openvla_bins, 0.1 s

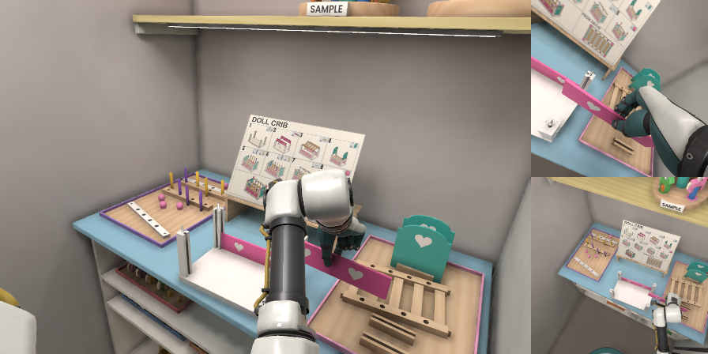R 131 166 676, -4 91 42, 54 -33 77, 1, tips 15 40 125, 24 56 125, 6 55 126, -10 42 56, -22 42 51. Base. Camera 601, 3 -92 -40

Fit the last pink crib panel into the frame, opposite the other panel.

112 120 132 128 125 128 1 128 128 128 128 128 128 128 128 128 128 128 128 128 128 128 128 128 128
